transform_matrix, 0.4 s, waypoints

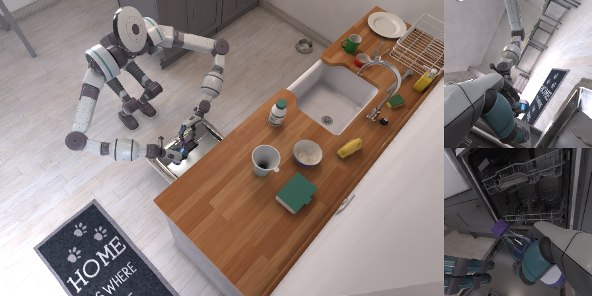R 770 -108 272, -17 72 -67, 98 15 -9, 6, tips 22 43 149, 30 75 150, 7 64 151. L 721 -20 286, 42 -53 -74, 22 85 -48, 72, tips 21 -12 153, 30 -104 155, 6 -104 155. Base. Camera 1587 -725 2147, -30 38 -87, 72 69 5
right matrix: -0.033 0.985 -0.171 0.770 0.679 0.147 0.719 -0.108 0.733 -0.092 -0.674 0.272; gripper: 0.006; thumb: 0.022 0.043 0.149; index: 0.030 0.075 0.150; middle: 0.007 0.064 0.151
left matrix: -0.882 0.219 0.416 0.721 -0.039 0.848 -0.528 -0.020 -0.469 -0.482 -0.740 0.286; gripper: 0.072; thumb: 0.021 -0.012 0.153; index: 0.030 -0.104 0.155; middle: 0.006 -0.104 0.155
base: 0.000 0.000 0.000

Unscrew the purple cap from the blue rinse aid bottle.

right matrix: -0.034 0.985 -0.170 0.770 0.683 0.147 0.715 -0.109 0.729 -0.092 -0.678 0.273; gripper: 0.000; thumb: 0.031 0.086 0.128; index: 0.030 0.058 0.145; middle: 0.007 0.053 0.145
left matrix: -0.644 0.721 0.254 0.742 0.471 0.636 -0.611 -0.027 -0.602 -0.274 -0.750 0.328
